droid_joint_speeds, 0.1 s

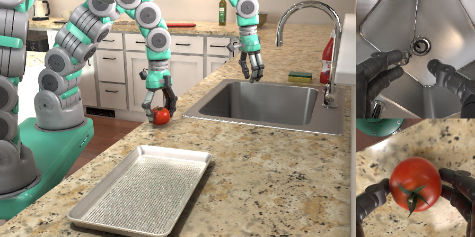R joints -24 5 -18 26 40 22 -37, 425 76 945, 0 0 -100, 62 79 0, 54, tips 0 -36 145, 12 35 147, -12 34 147. L joints -13 13 11 12 -20 28 -65, 723 266 1023, 11 6 -99, -44 90 0, 29, tips 0 24 146, 12 -23 147, -12 -23 147. Camera 573 -1098 1360, -7 94 -34, 100 7 -2

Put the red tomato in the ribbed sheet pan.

[0.23, -0.08, 0.00, -0.08, -0.11, 0.16, 0.14, 0.69, 0.000, 0.000, 0.000, 0.000, 0.000, 0.000, 0.000, 0.000, 0.000, 0.00, 0.00, 0.00, 0.00, 0.00, 0.00, 0.00, 0.77, 0.000, 0.000, 0.000, 0.000, 0.000, 0.000, 0.000, 0.000, 0.000]
